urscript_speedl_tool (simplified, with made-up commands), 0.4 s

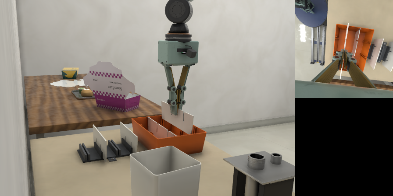R 107 265 1022, 0 100 0, -92 0 -39, 1. Camera 396, 0 22 98, 100 -1 0

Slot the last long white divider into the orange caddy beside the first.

speedl(in_tool([0.004, 0.002, 0.027, 0.00, 0.00, 0.00]), a=5)
rq_move(255)
